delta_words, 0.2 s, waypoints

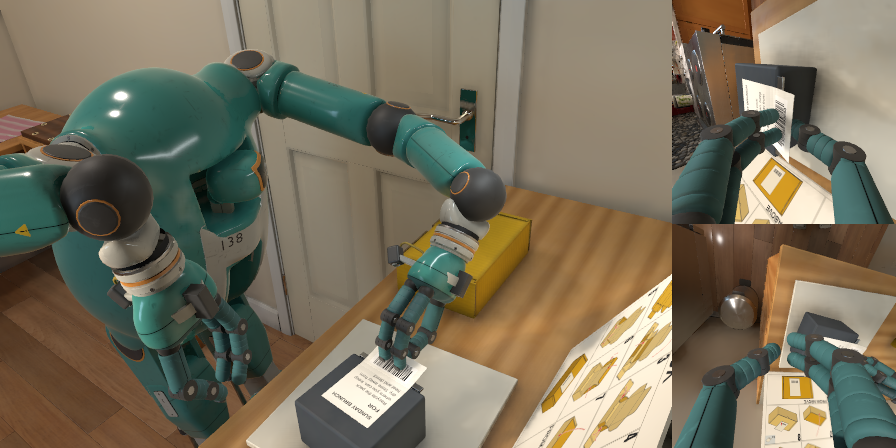R -160 435 434, 22 98 5, 39 -14 91, 6, tips 0 -12 146, 12 11 147, -12 11 146. L 33 528 548, -52 68 -52, 48 73 48, 6, tips 0 12 145, 12 -13 146, -12 -9 147. Base. Camera 1503, -5 51 86, 100 9 0

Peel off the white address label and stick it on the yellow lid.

R right 0 close 1t500500500i500500500m500500500 L right 0 close 6t500496500i500504501m500505500 B500500500
